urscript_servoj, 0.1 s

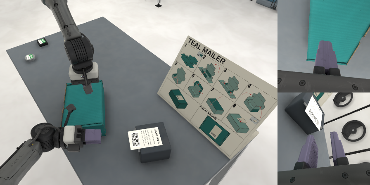R joints 25 34 -70 98 -53 -69 28, 525 -183 120, 98 -15 -11, 6 -30 95, 26. L joints 84 11 -112 84 86 -67 -21, 518 -3 177, 1 0 -100, -99 10 -1, 0. Torso joints 572. Base. Camera 575 -587 751, 16 66 -73, 97 -23 0
servoj([0.4330, 0.5907, -1.2219, 1.7089, -0.9172, -1.2002, 0.4966]) # right
rq_move(183) # right
servoj([1.4692, 0.1939, -1.9484, 1.4709, 1.4992, -1.1646, -0.3609]) # left
rq_move(255) # left
set_torso([0.572])
set_base([0.000, 0.000, 0.0000])

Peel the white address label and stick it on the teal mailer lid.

servoj([0.4927, 0.5570, -1.2874, 1.4718, -1.0797, -1.0847, 0.5138]) # right
rq_move(254) # left
